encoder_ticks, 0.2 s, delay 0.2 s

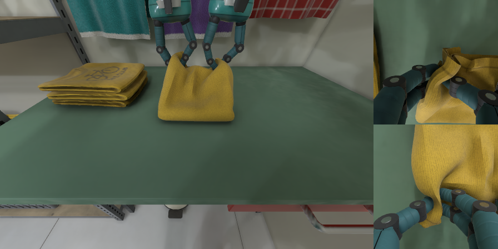R joints 94 38 -80 70 97 -81 -41, 551 -84 942, 0 7 -100, -3 100 7, 1, tips 0 -9 144, 12 10 146, -12 8 147. L joints 98 28 -84 59 -79 80 -40, 561 27 940, -1 -7 -100, 0 -100 7, 2, tips 0 15 144, 12 -3 147, -12 -4 147. Torso joints 483. Base. Head 0 42. Camera 192 0 1046, 74 0 -67, 0 -100 0
3116,2480,1143,2847,3149,1123,1585,1,0,-9,144,12,10,146,-12,8,147,3162,2366,1096,2716,1150,2957,1588,2,0,15,144,12,-3,147,-12,-4,147,483,0,0,2048,2048,2526

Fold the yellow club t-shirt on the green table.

3139,2511,1137,2906,3168,1119,1620,0,0,12,133,12,-7,139,-12,-9,138,3180,2400,1102,2786,1154,2964,1629,0,0,-6,134,12,14,138,-12,13,137,484,0,0,2048,2046,2526
